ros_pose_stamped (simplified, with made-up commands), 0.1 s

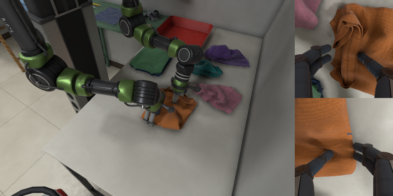R 390 -6 26, 0 1 -100, 12 -99 -1, 39, tips 0 -30 146, 12 26 147, -12 26 147. L 415 161 39, -6 30 -95, 11 -95 -31, 53, tips 0 37 146, 12 -33 146, -12 -33 147. Base. Camera 636 -367 659, -41 51 -76, 78 62 0
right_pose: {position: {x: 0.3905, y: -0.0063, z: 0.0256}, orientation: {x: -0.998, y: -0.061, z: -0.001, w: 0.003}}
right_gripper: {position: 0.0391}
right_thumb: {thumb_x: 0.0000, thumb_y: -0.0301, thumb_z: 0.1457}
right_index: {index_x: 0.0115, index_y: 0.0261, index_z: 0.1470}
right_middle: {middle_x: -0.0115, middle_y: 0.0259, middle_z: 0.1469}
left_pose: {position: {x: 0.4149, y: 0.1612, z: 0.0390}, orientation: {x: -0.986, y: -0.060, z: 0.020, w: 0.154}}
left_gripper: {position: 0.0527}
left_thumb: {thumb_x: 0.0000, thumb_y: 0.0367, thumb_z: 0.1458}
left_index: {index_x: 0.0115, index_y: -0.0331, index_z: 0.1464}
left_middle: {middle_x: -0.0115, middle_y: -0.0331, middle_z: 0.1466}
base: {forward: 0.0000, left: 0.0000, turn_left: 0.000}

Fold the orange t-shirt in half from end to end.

right_pose: {position: {x: 0.3898, y: -0.0074, z: 0.0239}, orientation: {x: -0.998, y: -0.061, z: 0.000, w: 0.000}}
right_gripper: {position: 0.0357}
right_thumb: {thumb_x: 0.0000, thumb_y: -0.0270, thumb_z: 0.1456}
right_index: {index_x: 0.0115, index_y: 0.0263, index_z: 0.1470}
right_middle: {middle_x: -0.0115, middle_y: 0.0261, middle_z: 0.1470}
left_pose: {position: {x: 0.4136, y: 0.1737, z: 0.0385}, orientation: {x: -0.986, y: -0.061, z: 0.020, w: 0.157}}
left_gripper: {position: 0.0386}
left_thumb: {thumb_x: 0.0000, thumb_y: 0.0315, thumb_z: 0.1457}
left_index: {index_x: 0.0115, index_y: -0.0332, index_z: 0.1464}
left_middle: {middle_x: -0.0115, middle_y: -0.0332, middle_z: 0.1465}
base: {forward: 0.0002, left: 0.0000, turn_left: 0.000}
